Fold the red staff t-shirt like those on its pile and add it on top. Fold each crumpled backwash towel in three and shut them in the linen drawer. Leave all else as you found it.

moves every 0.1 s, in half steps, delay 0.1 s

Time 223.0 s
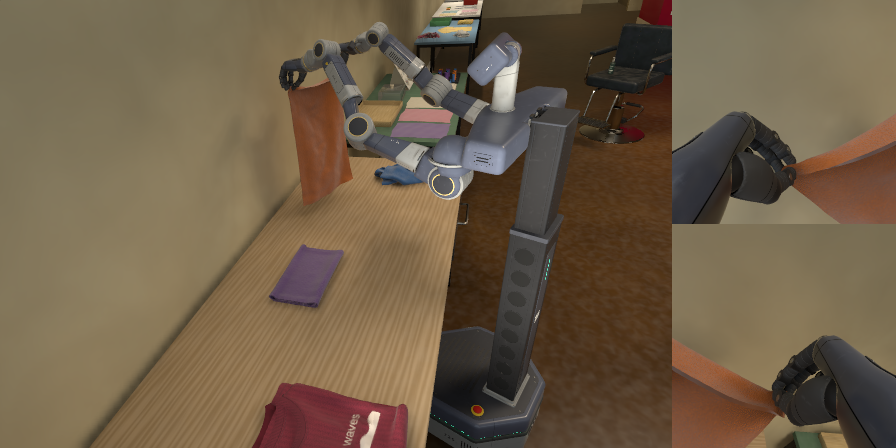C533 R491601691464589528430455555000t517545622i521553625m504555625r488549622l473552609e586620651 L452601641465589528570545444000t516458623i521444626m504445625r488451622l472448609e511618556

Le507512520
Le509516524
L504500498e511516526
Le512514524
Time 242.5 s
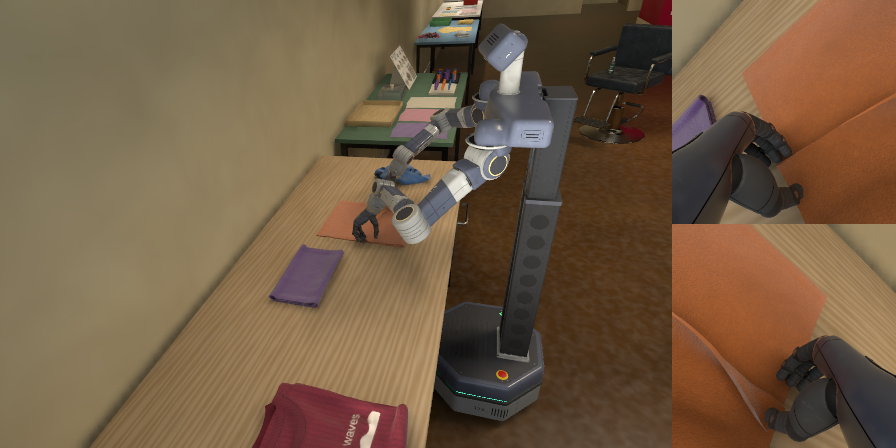C533 R537741657520598492409521535034t515522625i521571625m504571625r488571621l472573609e605670708 L513741596519598493591479465034t515478625i521429625m504429625r487428622l473427609e542675513

R502498501
hold
hold
hold
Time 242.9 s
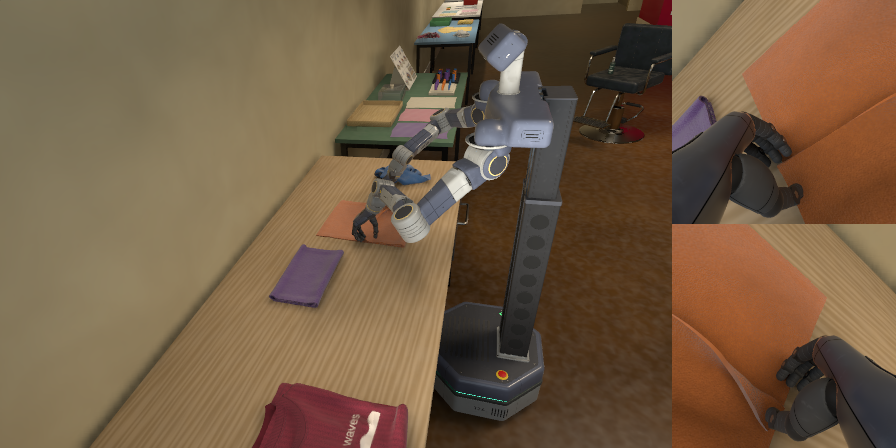C533 R536740657519598492409521535033t515523625i521571625m504571625r488571621l472573609e605670708 L513741596519598493591479465034t515478625i521429625m504429625r487428622l473427609e542675513

hold
R500500500
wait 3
R500488500502500504500t500495500i500505500m500505500r500505500l501505500 L500488500502500504500t500505500i500495500m500495500r500495500l500495500
R499474502504500508500 L497476500502500507500
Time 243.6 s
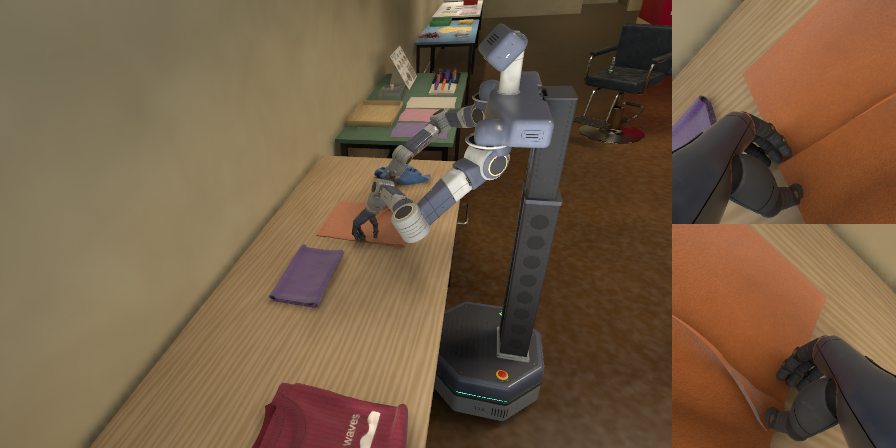C533 R536741657519598492409521535033t515523625i521571625m504571625r488571621l472573609e605670708 L512741596519598493591479465034t515478625i521429625m504429625r487428622l473427609e542675513

R497470500504500508500m500505500 L497470500503500510500
R497472500504500508500 L499470502503500510500
R497472500503500510500 L497470500504500508500
R499472502503500510500e501486506 L497474500502500507500
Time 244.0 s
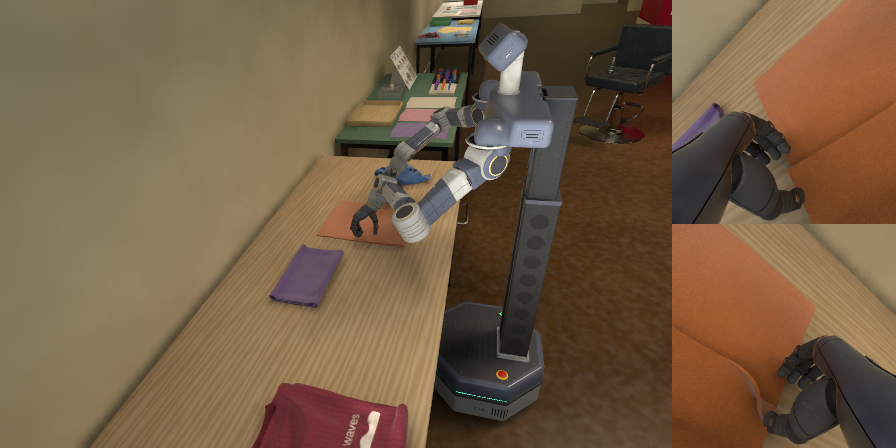C533 R535735658514599495408514536043t515518625i521576625m504576625r488576621l473578609e606669709 L511735597513599495592486464043t515483625i521424625m504424625r487423622l473422609e542674512

R500482500 L499484502502500504500
hold
L501498498
hold
